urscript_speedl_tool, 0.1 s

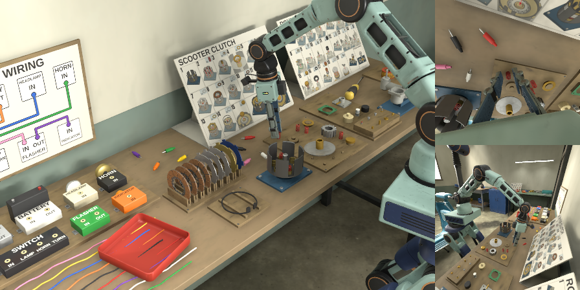R 166 916 1550, 16 99 -5, 30 0 95, 28. Base. Camera 1778, -1 53 85, 100 2 0

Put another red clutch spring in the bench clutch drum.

speedl(in_tool([0.000, 0.000, 0.000, 0.00, 0.00, 0.00]), a=5)
rq_move(202)
set_base([0.000, 0.000, 0.00])
